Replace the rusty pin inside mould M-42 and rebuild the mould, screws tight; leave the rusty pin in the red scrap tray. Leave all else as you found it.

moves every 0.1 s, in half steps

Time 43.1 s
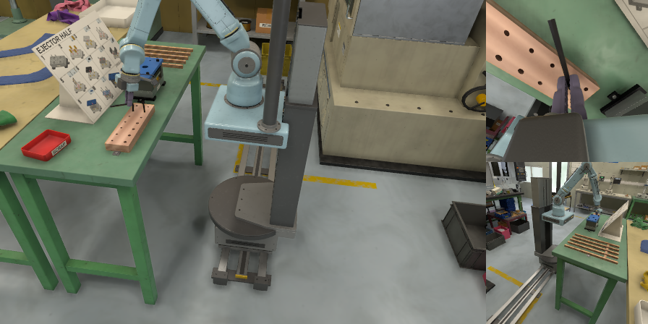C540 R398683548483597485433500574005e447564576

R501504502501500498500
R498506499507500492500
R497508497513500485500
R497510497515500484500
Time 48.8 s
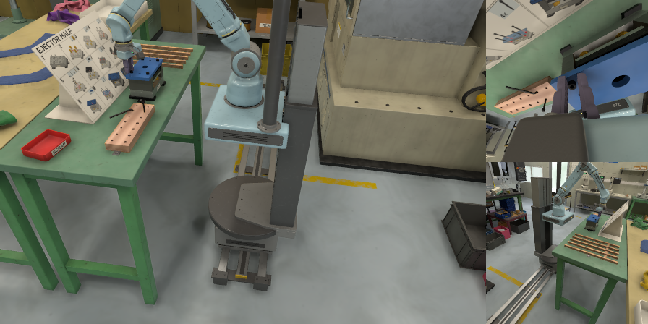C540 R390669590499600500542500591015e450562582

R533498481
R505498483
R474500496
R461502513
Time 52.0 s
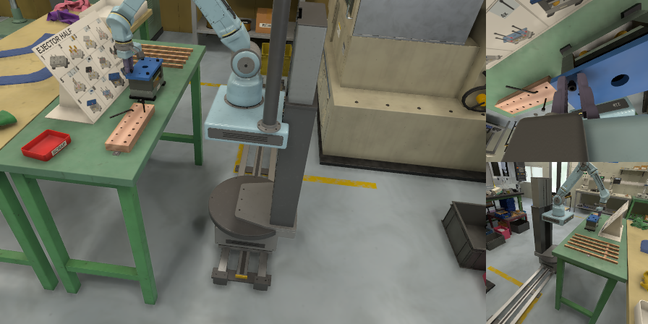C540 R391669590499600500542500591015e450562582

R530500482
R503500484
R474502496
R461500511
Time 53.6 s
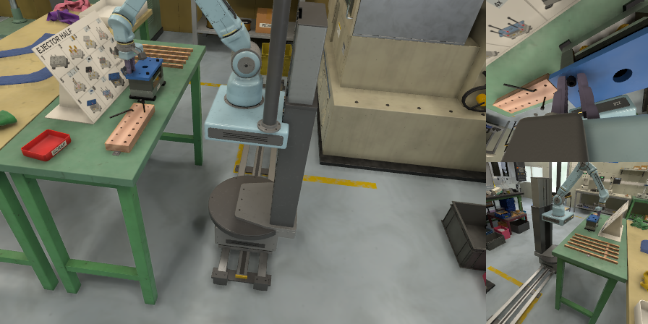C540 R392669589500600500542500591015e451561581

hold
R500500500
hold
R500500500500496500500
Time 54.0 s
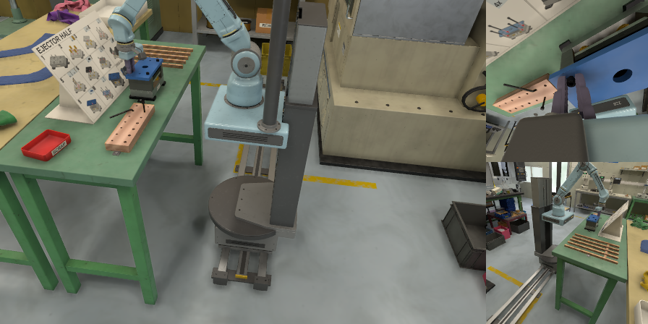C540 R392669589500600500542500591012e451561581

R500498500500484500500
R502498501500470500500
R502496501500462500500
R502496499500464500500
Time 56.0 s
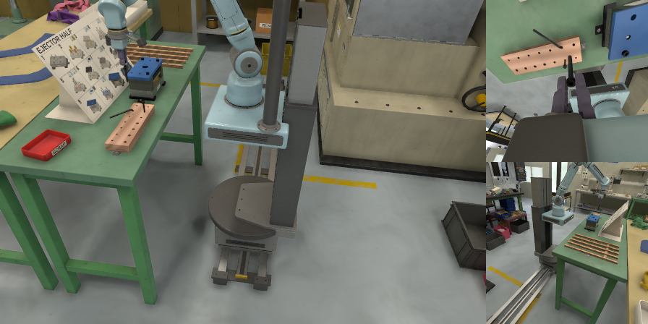C540 R397645554500600500514500599012e466553572

R514504396
R514504396
R514504398
R514504398
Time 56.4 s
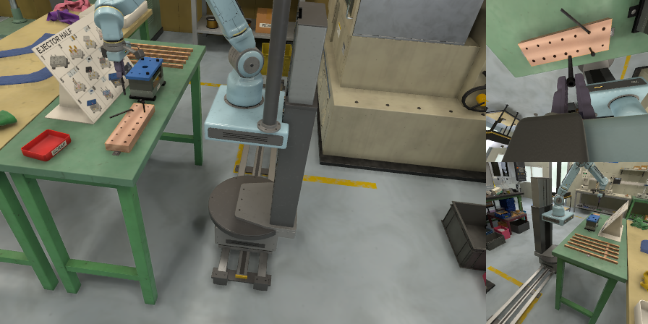C540 R400646531500600500514500599012e465555564

R516504398
R516506398
R513514400
R513528408
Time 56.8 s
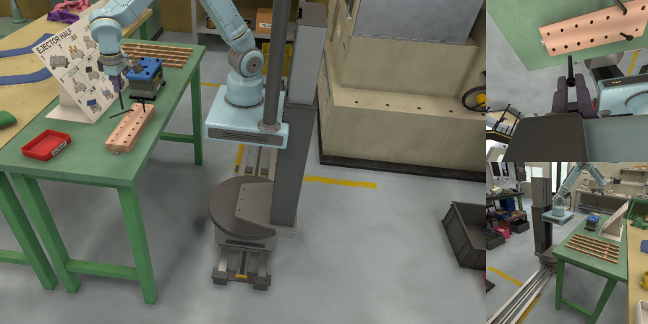C540 R404649509500600500514500599012e462558554

R509558429
R506580460
R501578484
R501562496
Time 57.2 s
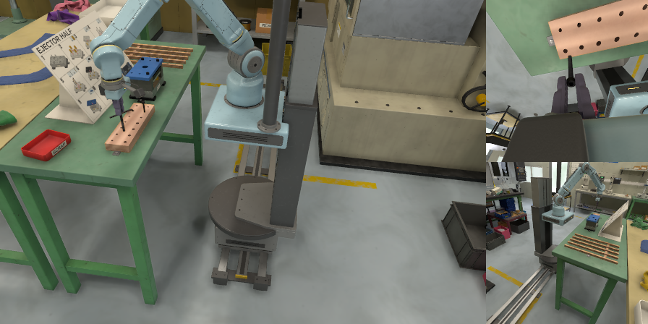C540 R405664501500600500514500599012e456565545

R500532500
hold
hold
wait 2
R501504498
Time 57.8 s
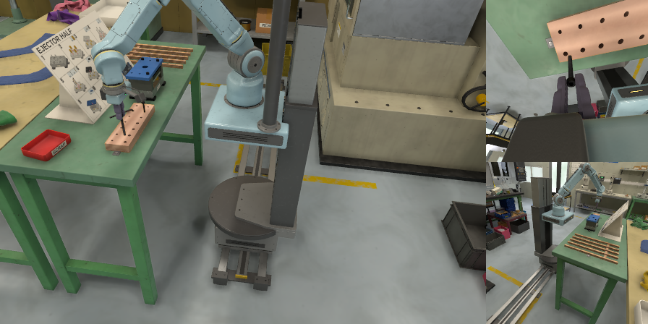C540 R405667501500600500514500599012e455567544

R500508494
R500510492
R500508494499500502500
R502508494
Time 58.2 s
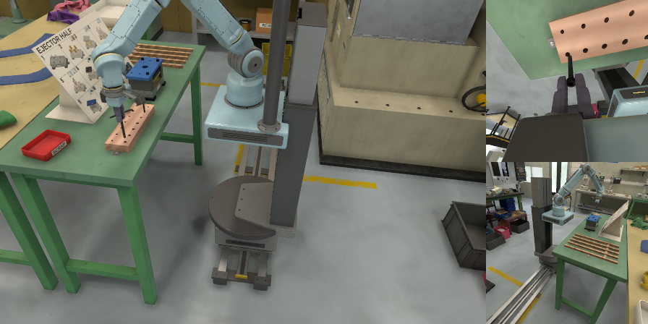C540 R405669500499600500514500599012e454568542

R502510492
R500510494
R499510498
R500510500498500499500
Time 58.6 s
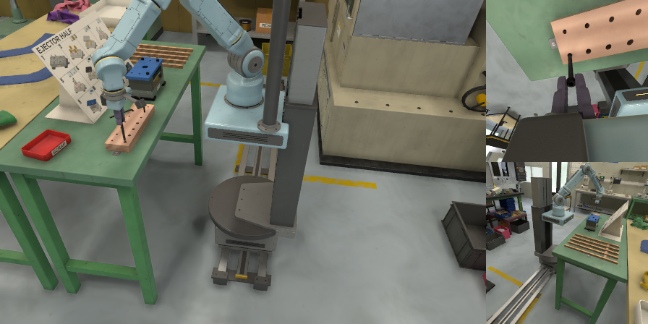C540 R405671498499600500514500599012e454569541

R500510500
R500510500
R502512501
R502512501
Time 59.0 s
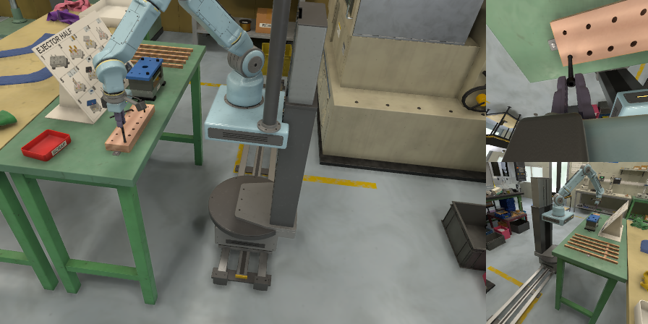C540 R405673498499600499514501599012e452570541

R500512500
R500512500
R500512500
R500510500
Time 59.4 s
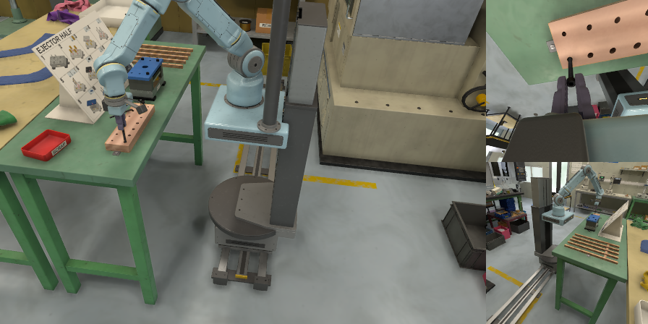C540 R405676499500600499514501599012e451571540

R498510499
R500510500
R500510500
R500508500
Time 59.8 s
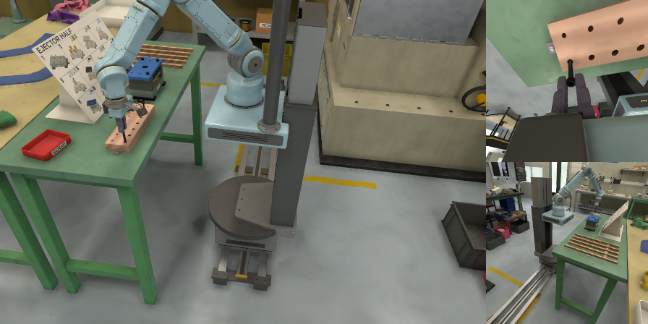C540 R405678498499600499514501599012e451572539

R500504500500500500510
R500502500500500500503
hold
hold
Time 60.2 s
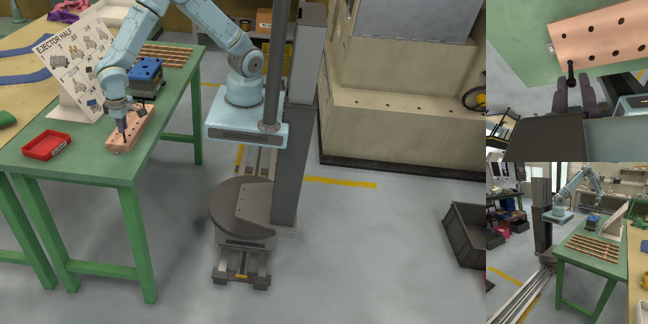C540 R405678498500600499514501599015e451572539

hold
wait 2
R499502498
hold
hold
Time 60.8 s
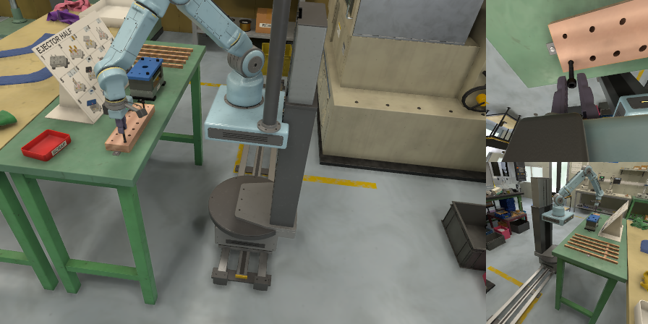C540 R405679498499600499514501599015e450572539

hold
R500470500
R501440504
R503428526500502500500
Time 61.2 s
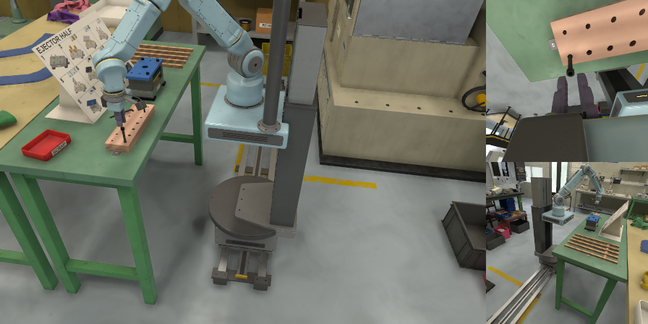C540 R405670499499600499514501599015e453569541

R502438551500504500500
R502462578500508500500
R505486595501510498500
R505498602501510498500
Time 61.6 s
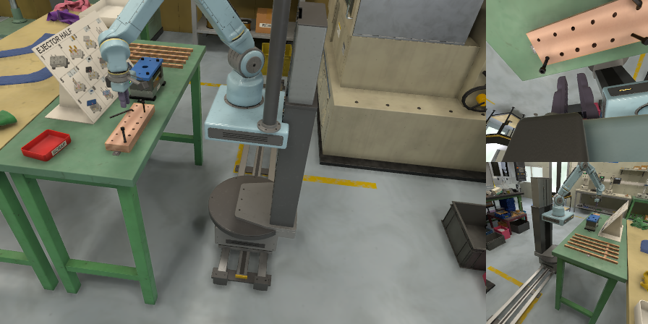C540 R406663517500600499520501598015e458561552

R503500601502508501500
R503498601502510501500
R503498601500510500500
R503498601500510500500
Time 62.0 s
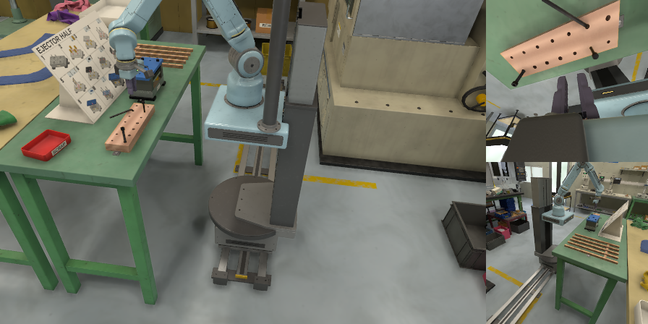C540 R406663539499600499527501596015e462557562

R503498601500510500500
R505498602501510498500
R506498600502510499500
R504498599502510501500
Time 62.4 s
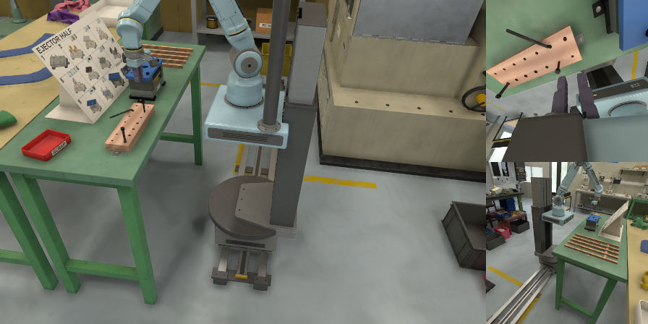C540 R407662561499600500535500594015e465554571

R504498599500508500500
R503498601500508500500
R502500597500510500500
R503512574500508500500
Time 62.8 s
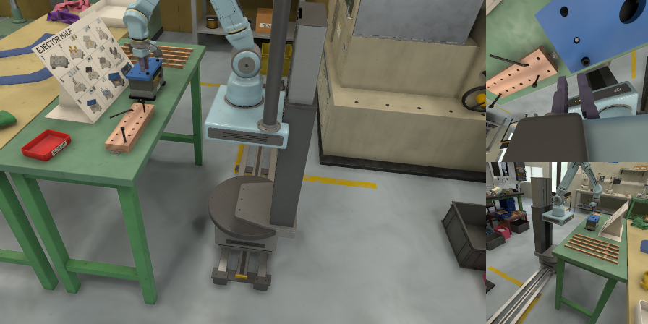C540 R408662583499600499541501591015e466553580

R503522547502504499500
R502516521502502499500
R500506506
hold
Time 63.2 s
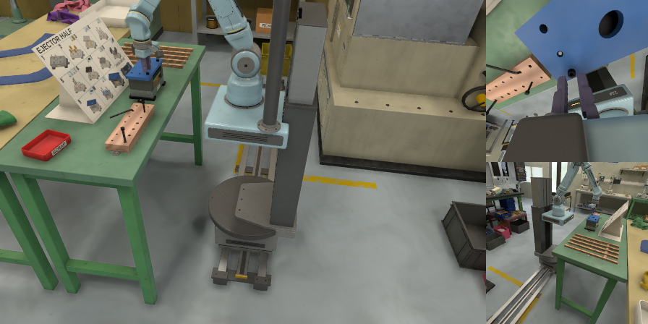C540 R409665587500600500542500591015e464554582

hold
hold
hold
R499500498
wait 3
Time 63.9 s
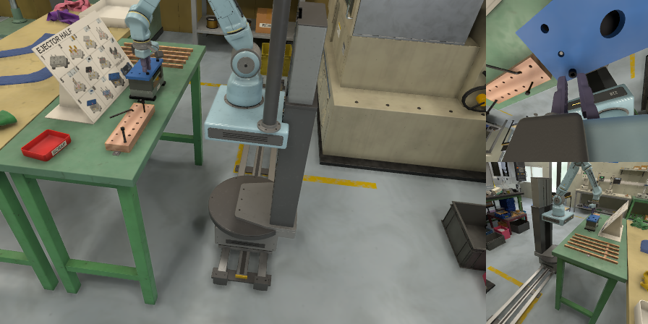C540 R408665587500600500542500591015e464554582

R505508497
R512518495
R512518489
R504512487
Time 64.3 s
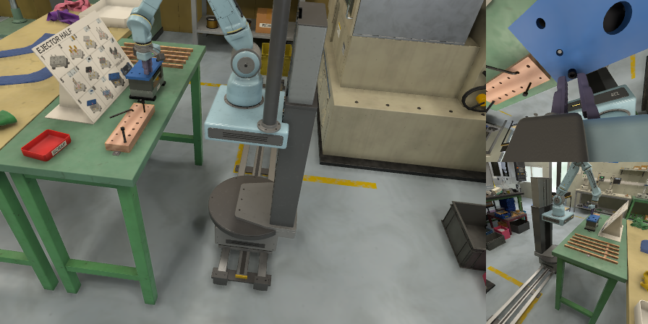C540 R410668586500600500542500591015e463554582

R485510495498500499500
R468510509
R471510521
R493512525
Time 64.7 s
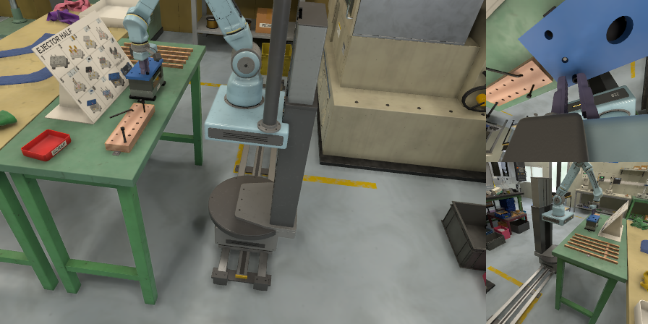C540 R407668587501600500542500591014e461555582

R520512510
R535512496
R532512484
R508510479
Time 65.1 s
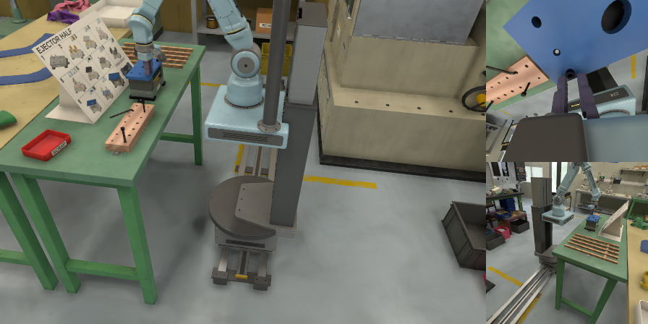C540 R411669586500600500542500591015e463554582

R475502494
R461498513
R467498521
R495500517
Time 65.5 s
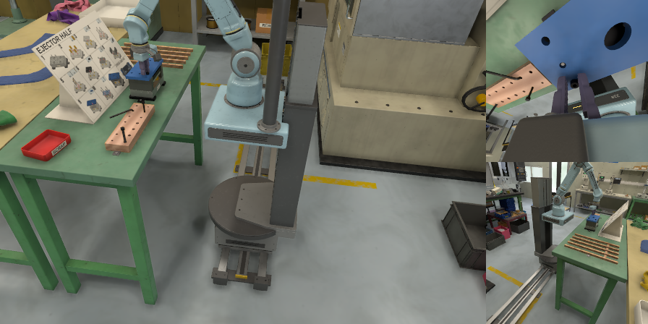C540 R406669588500600500542500591015e460556583

R526500504
R537498488
R531500480
R505500483
